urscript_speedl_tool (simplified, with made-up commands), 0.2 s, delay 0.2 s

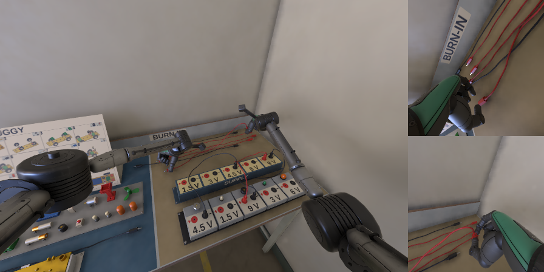R 225 422 623, -24 91 35, 51 -19 84, 2, tips 18 35 107, 19 57 108, 7 46 62, -10 43 55, -22 42 51. L -171 525 459, -32 90 -29, 46 -13 -88, 12, tips 18 -28 106, 18 -66 108, 6 -43 74, -10 -41 66, -21 -39 59. Base. Head 0 31. Camera 542, 0 59 80, 100 0 0

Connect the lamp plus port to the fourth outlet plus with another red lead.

right: speedl(in_tool([0.000, 0.000, 0.000, 0.00, 0.00, 0.00]), a=5)
right: rq_move(255)
right: set_thumb([0.000, 0.000, 0.000])
right: set_index([0.000, 0.000, 0.000])
right: set_middle([0.000, 0.000, 0.000])
right: set_ring([0.000, 0.000, 0.000])
right: set_little([0.000, 0.000, 0.000])
left: speedl(in_tool([0.019, 0.013, 0.028, 0.03, 0.12, 0.12]), a=5)
left: rq_move(222)
left: set_thumb([0.000, 0.000, 0.000])
left: set_index([0.000, 0.000, 0.000])
left: set_middle([0.000, 0.000, 0.000])
left: set_ring([0.000, 0.000, 0.000])
left: set_little([0.000, 0.000, 0.000])
set_base([0.000, 0.000, 0.00])
set_head([0.00, 0.00])
